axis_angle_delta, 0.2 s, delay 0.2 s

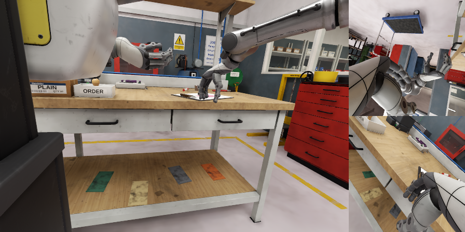R 399 -480 882, 5 2 -100, 93 37 5, 53, tips 13 16 134, 25 86 136, 7 86 136, -11 86 132. L 354 -276 1038, 34 -87 35, 66 49 57, 45, tips 14 -20 134, 25 -81 135, 6 -81 135, -11 -82 131. Camera -224 -185 967, 94 -23 -25, -22 -97 6

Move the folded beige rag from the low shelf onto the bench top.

right position: 0.0 0.0 0.0; gripper: 5.3; thumb: 0.0 0.0 0.0; index: 0.0 0.0 0.0; middle: 0.0 0.0 0.0; ring: 0.0 -0.1 0.0
left position: -0.6 -1.0 -4.7; rotation: 0.05 0.96 0.26 39.9; thumb: 0.0 0.1 0.0; middle: 0.0 0.0 0.0; ring: 0.0 0.1 0.0
